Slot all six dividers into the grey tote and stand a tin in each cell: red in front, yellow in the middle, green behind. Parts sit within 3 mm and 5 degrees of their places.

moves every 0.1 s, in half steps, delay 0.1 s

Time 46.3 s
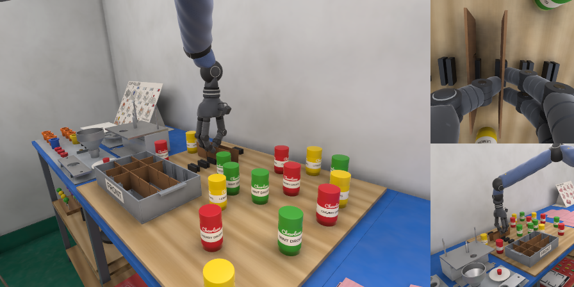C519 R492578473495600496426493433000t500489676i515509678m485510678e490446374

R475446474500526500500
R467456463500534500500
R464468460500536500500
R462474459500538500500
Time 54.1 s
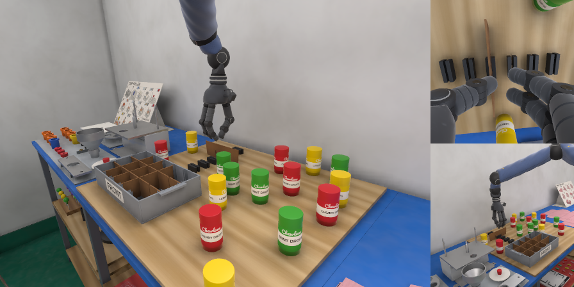C519 R498569478494600496421492439013t500482676i515517678m485517678e487443375

R507516512501488496500
R503508503501494498500
hold
hold
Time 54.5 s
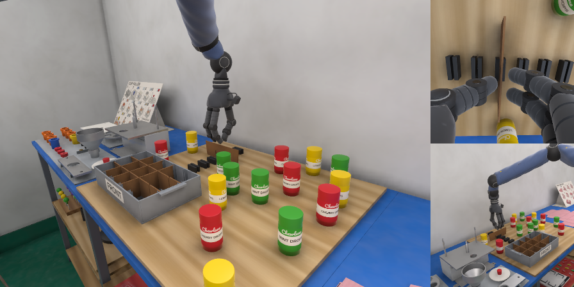C519 R501572480495600496426493433013t500482676i515517678m485517678e484445380

hold
R496508501
R496520501
R496528501
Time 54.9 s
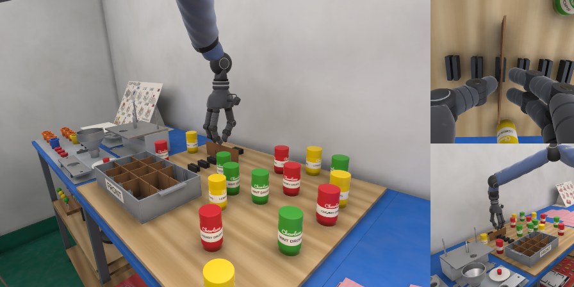C519 R500574480495600496426494433013t500482676i515517678m485517678e484446380

R498528499t500504500i500495500m500496500
R498524499t500505500m500495500
R498516499i500494500
Rt500505500i500494500m500495500
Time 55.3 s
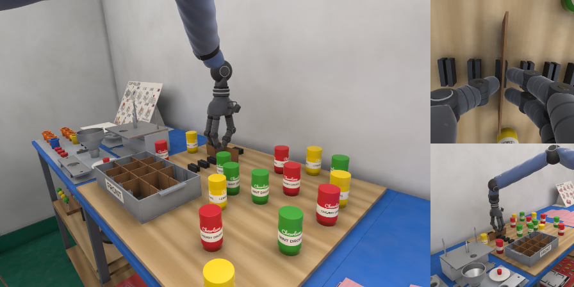C519 R500580480495600496426493433005t500485676i515513678m485513678e485450381

Rt500505500i500494500m500495500
Rt500505500m500495500
Rt500503498i500497498m500498498
R498496501t500508495i500493496m500494496
